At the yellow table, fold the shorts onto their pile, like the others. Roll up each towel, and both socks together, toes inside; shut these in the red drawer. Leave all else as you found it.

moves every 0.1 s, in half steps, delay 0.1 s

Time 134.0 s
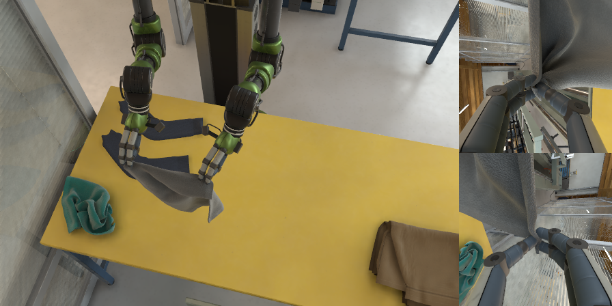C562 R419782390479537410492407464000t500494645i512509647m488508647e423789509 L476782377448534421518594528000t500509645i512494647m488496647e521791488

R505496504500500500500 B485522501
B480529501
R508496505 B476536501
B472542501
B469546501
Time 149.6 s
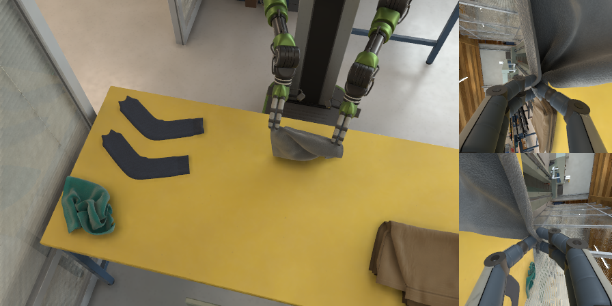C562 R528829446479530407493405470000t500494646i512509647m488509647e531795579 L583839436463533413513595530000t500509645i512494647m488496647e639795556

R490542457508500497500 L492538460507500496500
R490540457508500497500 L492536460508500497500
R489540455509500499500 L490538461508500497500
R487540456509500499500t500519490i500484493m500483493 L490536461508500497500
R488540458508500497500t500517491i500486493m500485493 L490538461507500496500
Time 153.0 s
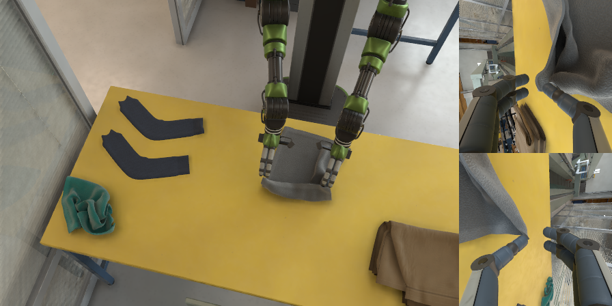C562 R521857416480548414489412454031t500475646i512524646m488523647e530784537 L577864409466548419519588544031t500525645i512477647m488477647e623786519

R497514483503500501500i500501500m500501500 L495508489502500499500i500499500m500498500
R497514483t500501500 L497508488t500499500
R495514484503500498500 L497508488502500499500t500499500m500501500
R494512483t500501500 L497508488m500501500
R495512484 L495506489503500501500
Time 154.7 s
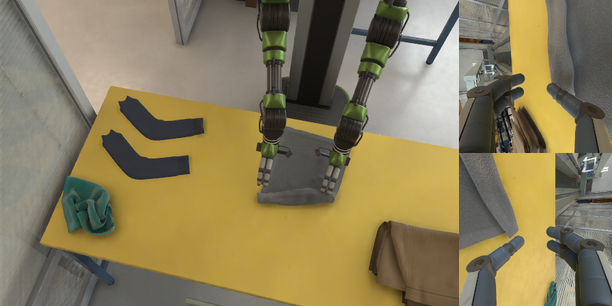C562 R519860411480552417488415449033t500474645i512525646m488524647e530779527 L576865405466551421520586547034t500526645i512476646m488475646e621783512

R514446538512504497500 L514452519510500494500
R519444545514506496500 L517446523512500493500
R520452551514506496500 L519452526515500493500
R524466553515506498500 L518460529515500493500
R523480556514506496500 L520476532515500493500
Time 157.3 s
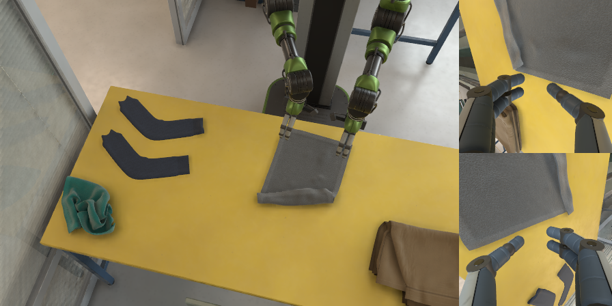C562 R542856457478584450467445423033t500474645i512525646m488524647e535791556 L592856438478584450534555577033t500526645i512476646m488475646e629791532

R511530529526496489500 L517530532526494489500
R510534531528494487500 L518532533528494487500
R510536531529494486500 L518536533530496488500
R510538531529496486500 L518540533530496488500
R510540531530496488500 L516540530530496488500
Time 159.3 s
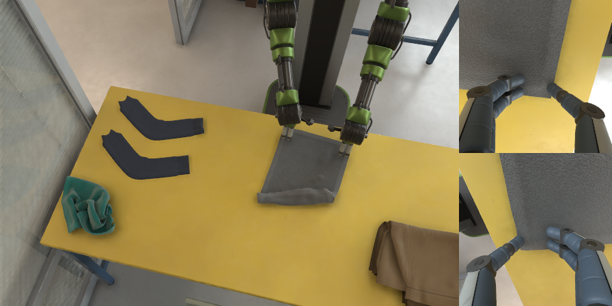C562 R547879472500600500466500406033t500474645i512525646m488524647e535781531 L600879454501600500534500594033t500526645i512476646m488475646e620779507

R501506502 L502504503
R499508503 L500508504
R499510503 L499512503
R499510503 L499510503
R499508503 L501508502
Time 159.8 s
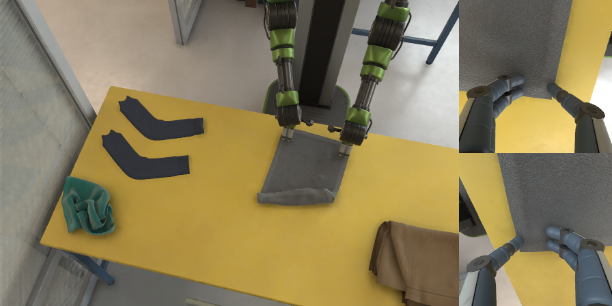C562 R547880472500600500467500406033t500474645i512525646m488524647e535780530 L600880454501600500534500594033t500526645i512476646m488475646e620778506

R499504503
L500504504i500499501m500499501
Ri500501501m500501501 Li500498501
Lt500499500
R500502504m500502501
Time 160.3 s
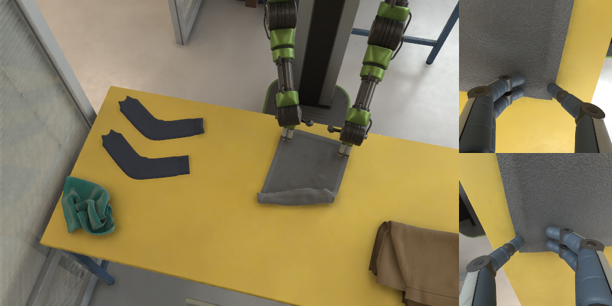C562 R547881472500600500467500406032t500474645i512524646m488523646e535779529 L600881453501600500533500594032t500526645i512477646m488476646e619778505

Lm500498501
Li500497501
Ri500502501m500503501
Rt500504500i500496500m500497500 Lt500496500i500503501m500503501
Rt500505500i500495500m500495500 L502502503t500495500i500504500m500504500
Ri500495500 Li500504500m500504500
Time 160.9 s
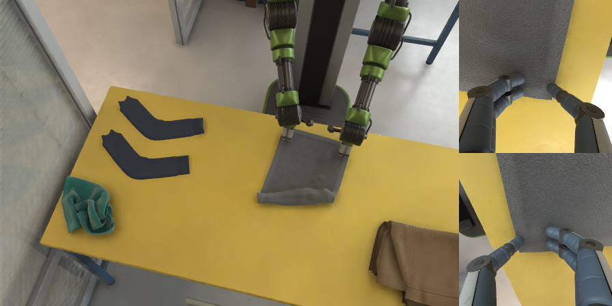C562 R547880472500600500466500406029t500476645i512523647m488523646e535780529 L600881453501600500533500594029t500524645i512478647m488477647e619778505

Rt500505500i500495500m500495500 Lt500496500i500505500m500505500
Rt500505500i500495500m500496500 L501502506t500496500
Ri500495500m500496500 Lt500496500i500504500m500504500
Rt500505500i500496500m500496500 Lt500496500i500504500m500504500
Rt500504500i500496500m500496500 Lt500496500i500504500m500504500
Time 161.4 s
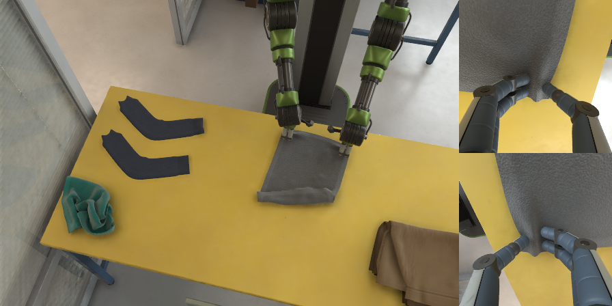C562 R547880472500600500466500406016t500483645i512516646m488516646e535780529 L600881453500600500534500594018t500518645i512483646m488483646e620778505

Rt500504500i500496500 Lt500496500i500504500m500504500
Rt500504500i500496500m500497500 Lt500496501i500504501m500504501
Rt500504500i500496500m500497500 Lt500496501i500504501
Rt500504501i500496501m500497501 Lt500496500i500504500m500504500
Rt500504501i500496501m500497501 L501504506t500494500i500505500m500505500
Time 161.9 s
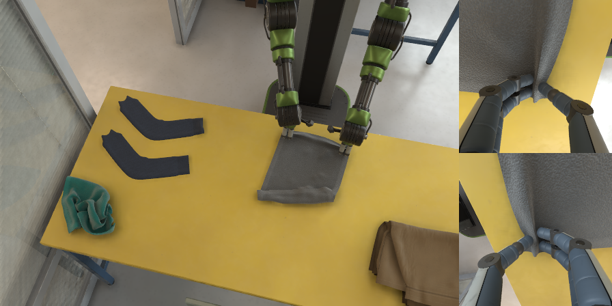C562 R547880472500600500466500406004t500489645i512510646m488511646e535780529 L600880453500600500534500594006t500512646i512489647m488489647e620778505

Rt500505500i500495500m500496500 Lt500494500i500505500m500505500
Rt500507499i500494499m500495500 Lt500497500i500505500m500505500
Rt500502499i500493499m500494500 L502504503t500500499i500506499m500506499
Ri500498499 L502504503i500507499m500507499
Rm500493499 Li500507499m500501499
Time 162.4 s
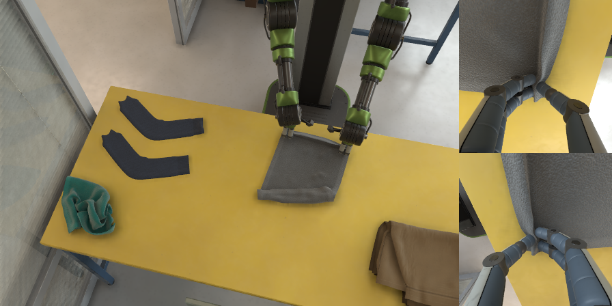C562 R547880472500600500466500406001t500491647i512508648m488509648e535780529 L600880453500600500534500594002t500511647i512492648m488492647e619778505

Rm500495499 L501502506t500496499i500502499m500502499
R500502507t500515493i500488495m500489495 L503502508t500484493i500510495m500511495
Rt500527485i500479490m500480489 Lt500472485i500520489m500520490
Rt500535476i500472484m500473483 Lt500466477i500527484m500526485
Rt500533477m500474484 L502502503i500526484
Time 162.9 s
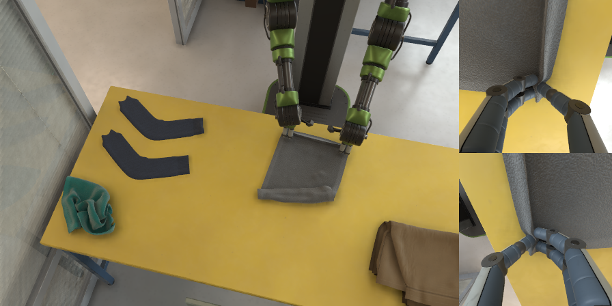C562 R547880472500600500467500406000t500491646i512506647m488505647e535780529 L600880453500600500533500594000t500510646i512495647m488495646e620778505

hold
R499502503t500532478m500475485 L502502503t500469479i500525485
hold
hold
R500504504
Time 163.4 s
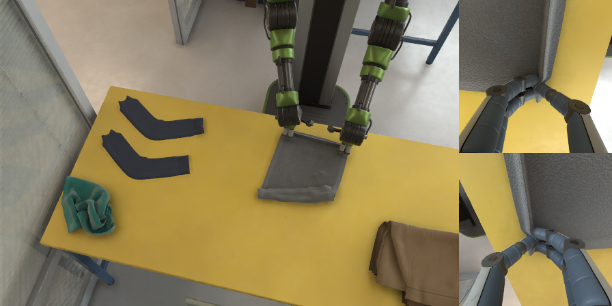C562 R547880472500600500466500406000t500492645i512505646m488505646e535780529 L600881454500600500534500594000t500509645i512496646m488495646e620778505

L502504503
hold
R498502504 L502502503
hold
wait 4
R499498503498498501500 L502498503496500500500
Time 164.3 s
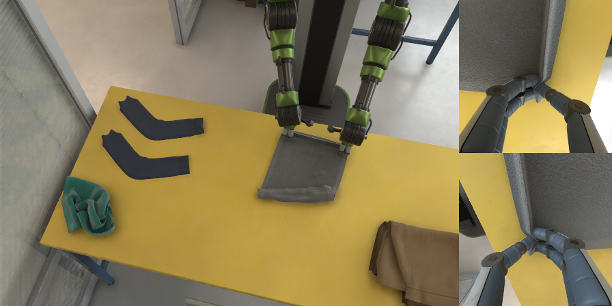C562 R547881472500600500466500406000t500492645i512505646m488505646e535780529 L600881454500600500534500594000t500509645i512496646m488495646e620778505

R499492503495498503500 L501492502494500501500
R498486501490498504500 L501486502490500504500
R497478499487500506500 L500478500489498505500
R497472499484500505500 L500472500484498505500
R498466497483498506500 L500468500483498506500
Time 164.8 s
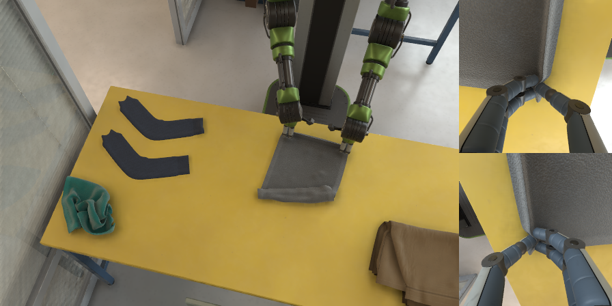C562 R547878471498600495467494406000t500492645i512505646m488505646e535783534 L600878453498600495533505594000t500509645i512496646m488495646e622782511

R497462495481498507500 L499464498481498507500
R496458493479498508500 L498460497479498508500
R495454492478498509500 L496456493478498507500
R495452489476498508500 L496452493476498508500
R493448485475498509500 L494448490475498509500
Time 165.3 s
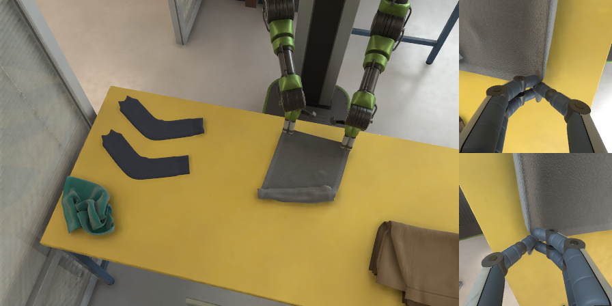C562 R546870469493598480469479407000t500492645i512505646m488505646e535788546 L599871452494598481531520593000t500509645i512496646m488495646e626788523

R491446482475496509500 L493444488475498509500
R490442476473496510500 L489440483475498509500
R487440472473496510500 L489438479473498510500
R486438466473498510500 L487438472473496510500
R485438465475498509500 L485438469472496508500
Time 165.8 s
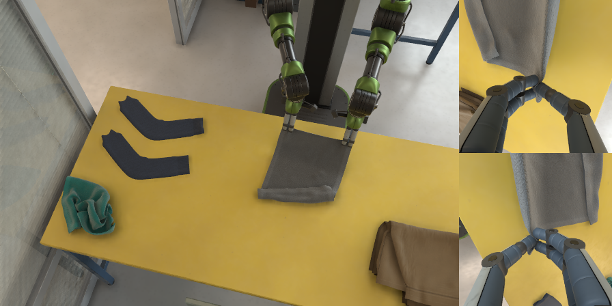C562 R544857463488591461474459413000t500492645i512505646m488505646e534791555 L597857447488591461527541587000t500508645i512496646m488495646e630792534

R483438461475498509500 L482438464472496508500
R482440460474496507500 L481440462474498507500
R480442456474496507500 L482440460475498509500
R480442453476498508500 L482440460476498508500
R479442452476498508500 L482440457476498508500
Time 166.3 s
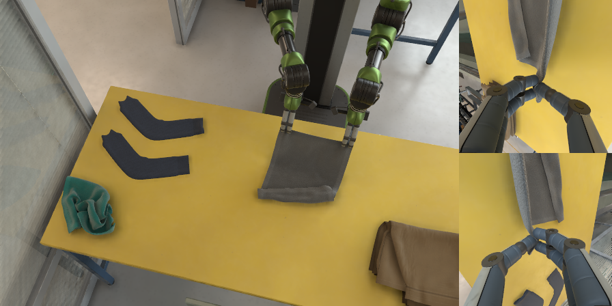C562 R540844453484582445478442421000t500493645i512505646m488505646e534792556 L593844438484582445523558578000t500508644i512496646m488495646e630792535

R481442451476498508500 L481442455476498508500
R479444452478498507500 L481442455478498507500
R479444452480498506500 L481442455478498507500
R481444451480498506500 L481442455480498506500
R482444452481498507500 L481444455480498506500
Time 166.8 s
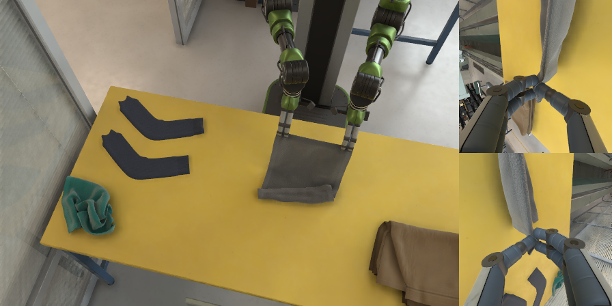C562 R537834443482573434481431430000t500493645i512505646m488505646e534791554 L590834429482572433519569570000t500508644i512496646m488495646e630792534

R482446452483498506500 L484446456482498504500
R482446452483498506500 L484446456482498504500
R482446452482498504500 L483444454483498506500
R482446452482498504500 L483444454483498506500
R483446450482498504500 L483446454483498506500
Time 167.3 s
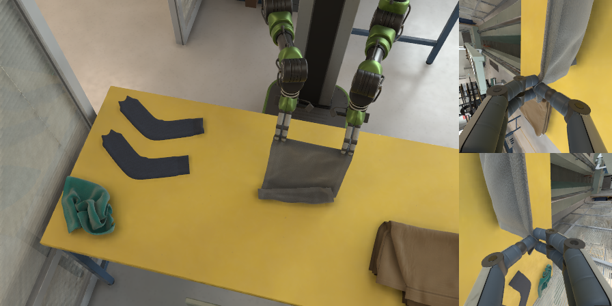C562 R533821431481562424485421440000t500493645i512505646m488505646e533789548 L586821418480561424515579559000t500508644i512496646m488495646e627790528

R483446450483498506500 L483446454482498504500
R483448450484500505500 L482448452483498503500
R483448450484500505500 L482448452484498505500
R482448448484498505500 L483448450484500505500
R482450448484498505500 L483450450484500505500
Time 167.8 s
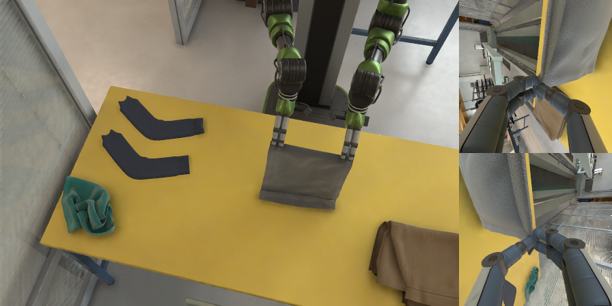C562 R529812421479553418488415449000t500493645i512505646m488505646e533787543 L583811408480552417512585551000t500508644i512496646m488495646e625788523

R482450448483498503500 L483450450483500503500
R483450447485500502500 L483450450486498504500
R483450447486500504500 L483450450486498504500
R483450447486500504500 L483450450486498504500
R483454450488498503500 L484454451488500503500
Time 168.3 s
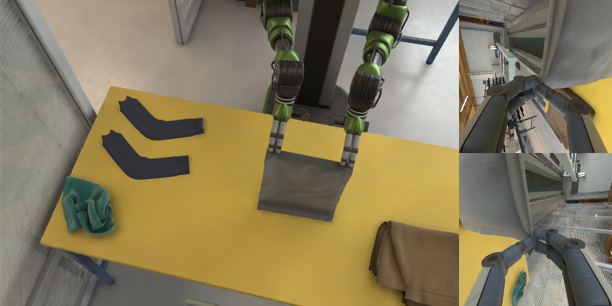C562 R525800408479542412491409459000t500493645i512505646m488505646e533783534 L579800395479542412509591541000t500508644i512496646m488495646e621784514

R484456451488498503500 L485456453489500502500
R485458453489498502500 L486458455489500502500
R487462456492500503500 L488462458489500502500
R489466460492500503500 L488466462
R489470464492500503500 L490468466492500503500
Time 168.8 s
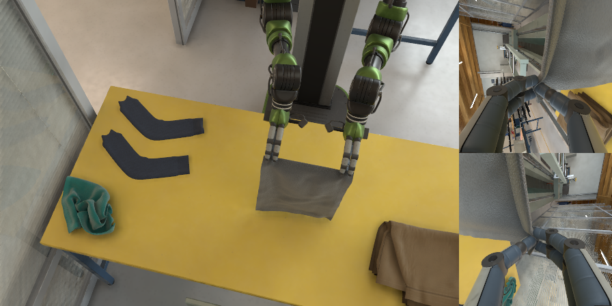C562 R523793398479536409492407464000t500493645i512505646m488505646e532779527 L576792386478536409508593535000t500508644i512496646m488495646e619780509

R490472469 L491474470
R490474473494500501500 L492476472494498501500
R492478476496500500500 L492478476
R493482481496500500500 L493480481496500500500
R494482483 L495484484
